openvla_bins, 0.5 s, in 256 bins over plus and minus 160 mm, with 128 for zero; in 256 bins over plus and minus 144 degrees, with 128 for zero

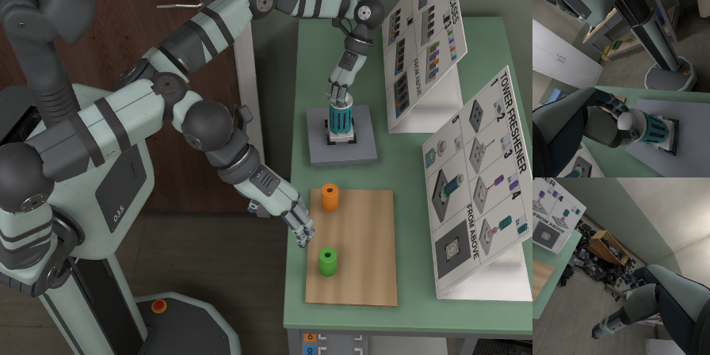R 21 64 1075, 7 63 78, 86 35 -36, 81, tips 13 -10 103, 18 89 104, 3 90 105, -11 90 102. L 171 -192 1628, 6 62 79, 57 -67 48, 33, tips 13 -15 105, 18 -60 106, 3 -61 105, -11 -55 102. Base. Camera 2165, -7 -63 -78

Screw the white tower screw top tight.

128 128 128 128 128 128 255 128 128 128 128 128 128 128 128 128 128 128 128 128 131 126 124 95 86 136 128 128 128 128 126 128 128 126 128 128 123 128 128 128 128
